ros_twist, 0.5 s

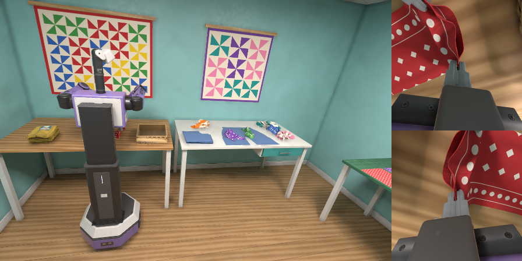R 502 -54 84, -15 -2 -99, -49 87 6, 3. L 382 -63 86, 20 -6 -98, -53 -85 -6, 3. Base. Camera -1437 -383 881, 89 -22 -39, -20 -98 9

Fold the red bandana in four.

right_twist: {linear: {x: 0.001, y: 0.086, z: 0.063}, angular: {x: -0.13, y: 0.05, z: -0.58}}
right_gripper: {position: 0.006}
left_twist: {linear: {x: -0.004, y: 0.088, z: 0.061}, angular: {x: -0.17, y: -0.14, z: 0.55}}
left_gripper: {position: 0.000}
cmd_vel: {linear: {x: 0.000, y: 0.000}, angular: {z: 0.000}}
